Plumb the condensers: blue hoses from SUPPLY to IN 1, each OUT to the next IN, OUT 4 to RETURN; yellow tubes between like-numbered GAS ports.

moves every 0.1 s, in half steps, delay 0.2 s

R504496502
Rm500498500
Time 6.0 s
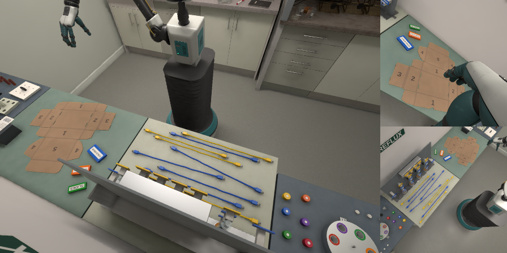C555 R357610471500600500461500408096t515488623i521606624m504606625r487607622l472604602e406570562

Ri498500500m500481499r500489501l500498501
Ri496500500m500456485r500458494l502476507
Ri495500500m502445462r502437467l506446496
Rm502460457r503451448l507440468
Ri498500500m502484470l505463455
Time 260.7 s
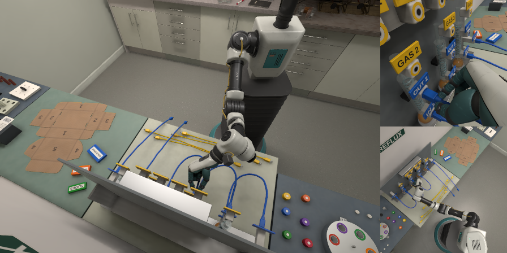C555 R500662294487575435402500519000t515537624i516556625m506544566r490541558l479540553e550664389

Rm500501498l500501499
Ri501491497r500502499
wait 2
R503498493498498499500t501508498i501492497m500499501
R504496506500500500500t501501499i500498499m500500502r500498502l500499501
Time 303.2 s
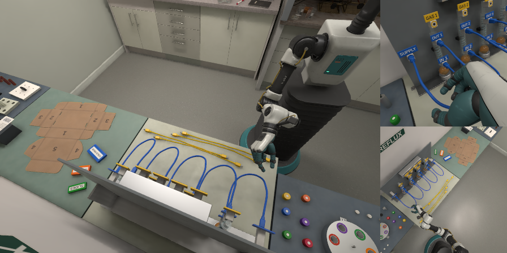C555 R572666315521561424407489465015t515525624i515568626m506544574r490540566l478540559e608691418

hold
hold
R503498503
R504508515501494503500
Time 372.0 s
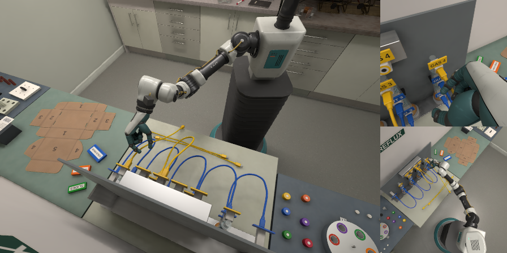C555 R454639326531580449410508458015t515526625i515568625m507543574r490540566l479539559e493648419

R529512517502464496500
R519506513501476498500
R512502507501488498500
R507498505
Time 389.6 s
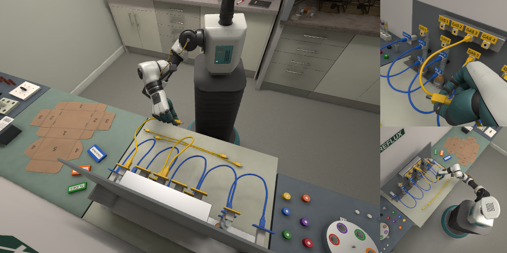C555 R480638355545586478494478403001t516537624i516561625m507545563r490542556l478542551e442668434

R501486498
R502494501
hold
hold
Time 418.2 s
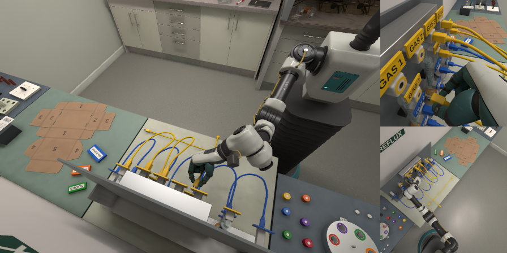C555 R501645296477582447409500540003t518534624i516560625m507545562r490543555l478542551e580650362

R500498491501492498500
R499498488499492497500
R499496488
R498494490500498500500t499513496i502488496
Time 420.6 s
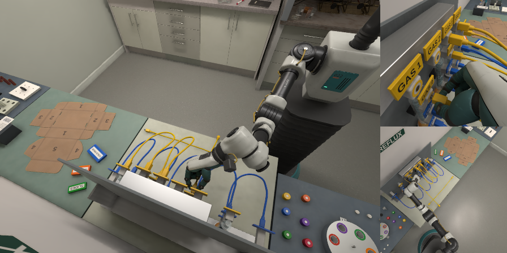C555 R499645290484582446405501531001t515537623i515561625m507545562r490543555l478542551e579645361

R503496497t504522491i505474489
R503496499t501508498i501491498
R504498502497498501500t500499500i500501500
R507500510493492501500t500497500i500503500
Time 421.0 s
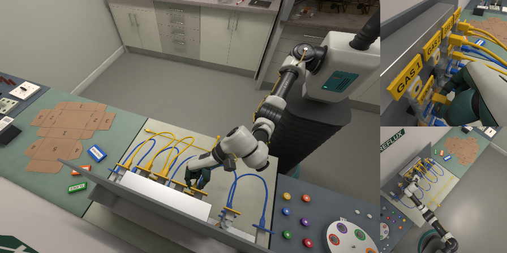C555 R499645291484582445405501530002t516536623i515561625m507545562r490543555l478542551e578645361

R509502519489488504500t500496500i500504500
R509502528487486505500
R510500531487486505500t500503501i500498500m499498512r500497511l501497509
R510498522489488504500t500503501
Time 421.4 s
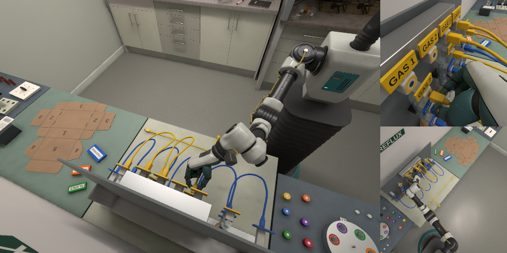C555 R500646292486579440403501524008t515533624i515566626m507545562r490543555l478542551e577651364

R506498511t500503500i500498499
R505498504497498501500t500503499i501494499r500500502
Rt501513495i502484495m500500499r500500498l500501498
Rt499501500i500496500m500500501r501500500l500501500
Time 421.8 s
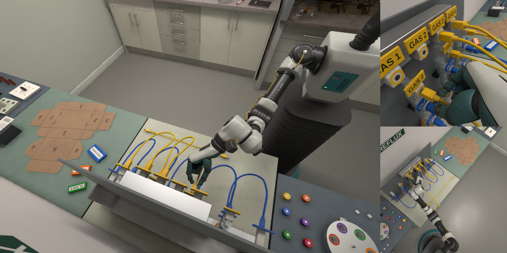C555 R501646296488575434402500518003t516536624i515563625m506543574r490540566l479539560e575659371

R502494501m500500501r500500501
R501490498t501508497i502490496m500500499r500500499l501500500
R501490492t503523490i505477489m500500497r500500497l500500497
R504492486t504531485i506469484m500500497l501500497
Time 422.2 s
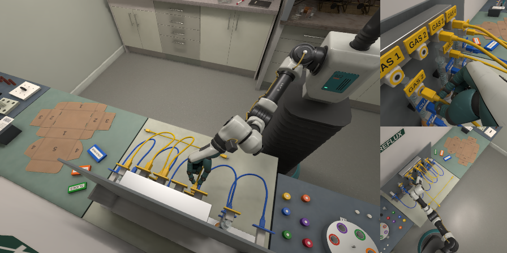C555 R501646296488574434402500518000t515538624i516558625m506543574r490540566l479540559e575659372

R504494480t505530485m500500497r500500497
R504498476m500500497r500500497l501501498
R507500470m500500497l500500498
R506500467t504528486i506471485m500500497r500500497l500500498
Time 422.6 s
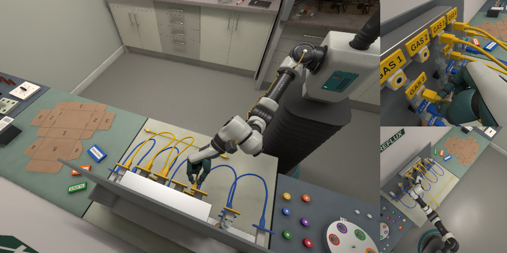C555 R500645295487575435402500519000t515540623i516557625m506544570r490540562l479540556e576657370

R504500471t504526488i506473487m500500497l500500498
R504500471t504524489i505475488m500500497r500501497l500501498
Rt504522490i505476489m500500497l500501498
Rt503521491i504477490m500500497l500501498
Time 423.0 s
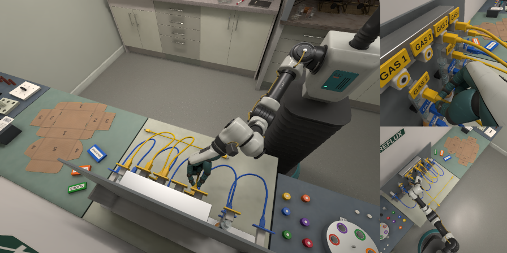C555 R500645294487575435402500520000t514540623i516558625m506544567r490540559l479540554e576656368

Ri504478490m500501498r499501499
R505500474t503520492i504478491
R504498486498498499500t502512495i502485494m500500502r500500501l500500501
R504496500t501498500i500499499m500498504r500497503l501497503
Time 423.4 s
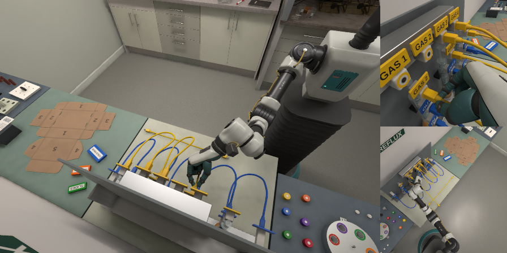C555 R500646294487575435402500520000t515540623i516558625m506544564r490542557l478541551e577656368

R506496507500500500500t500487501i499509500m500499509r500499506l500499504
R509490510t500486502i499510501l500499504
R511468516t500488501i499510501r500500504
R512452523501496503500t500496500i500504500m500500502r500500502
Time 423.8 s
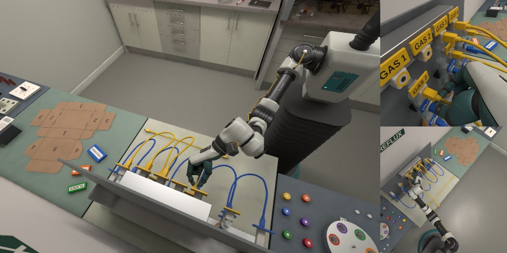C555 R501645294487575436402500520005t515533624i515563625m507543570r490540561l478540555e576657369

R527462527505482504500i500501500m500500502r500500502l501500502
R546492529509468504500i500499500r500500502
R559514530512458507500r500500502
R565524531513450510500l500500502
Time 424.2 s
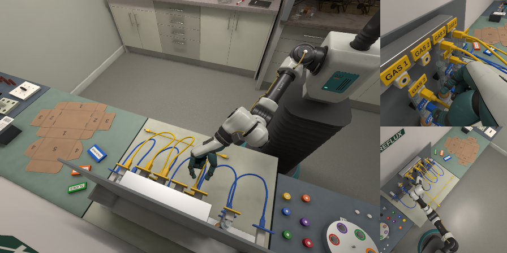C555 R505639299491577436401498512015t515526624i515569625m507543574r490540564l479539558e575657370

R569526533515446511500
R571524533515446511500
R571524533514446513500
R571526533514446513500
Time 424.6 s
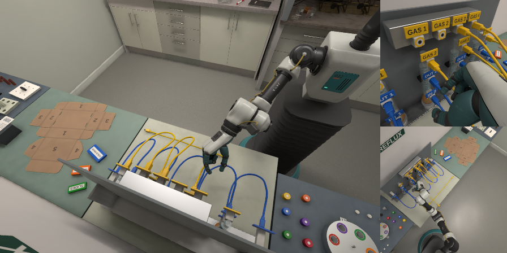C555 R519645306506583444404491475015t515526624i515568626m507543574r490540566l479539560e572667382

R568528534515448511500
R564528533516450509500
R555526529514458508500
R544522524510466507500
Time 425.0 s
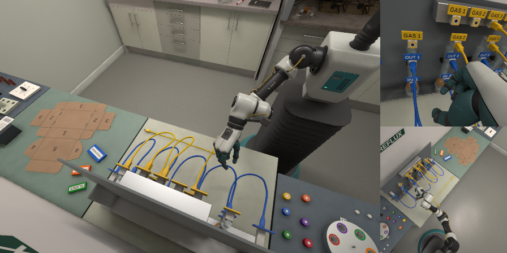C555 R534652314517589458421487440015t515526624i515568625m507543574r490540566l479539560e568673396

R530514516507476503500
R518506508504486502500
hold
hold
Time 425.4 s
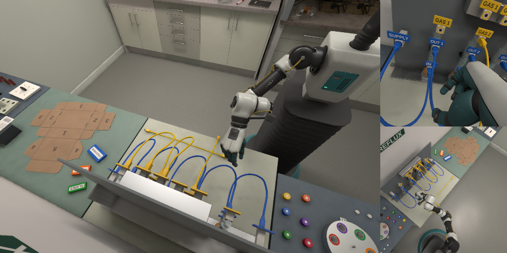C555 R542656319521593469437489423015t515526624i515568625m507543574r490540566l479539560e565674404

R502496501
hold
hold
B499498502
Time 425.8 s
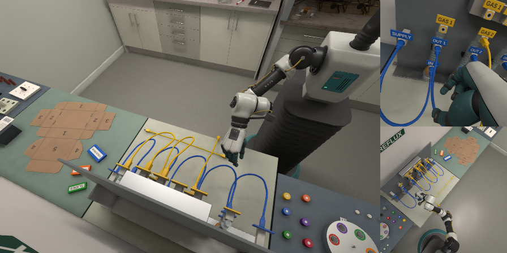C555 R542657319522593469438489422015t515526624i515568625m507543574r490540566l479539560e565674405

B497494505
B495490508
R500496504 B493486511
B491481514
